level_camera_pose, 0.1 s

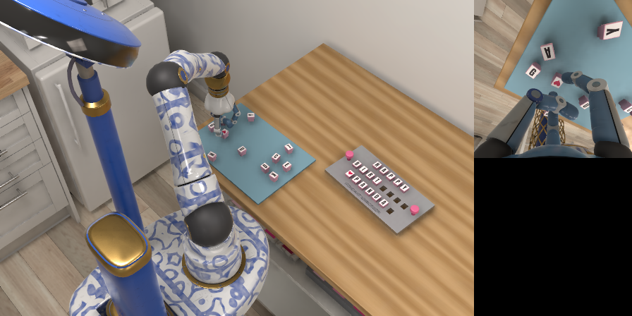R -114 1463 1366, 0 100 0, 76 0 -65, 36, tips 0 29 102, 21 12 147, -21 13 146. Base. Camera 1513, -3 76 65, 100 5 0
R472866591500600500576500435036t500500500i500500500m500500500 B500500500

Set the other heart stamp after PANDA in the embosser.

R472867591500600500576500435036t500500499m501500500
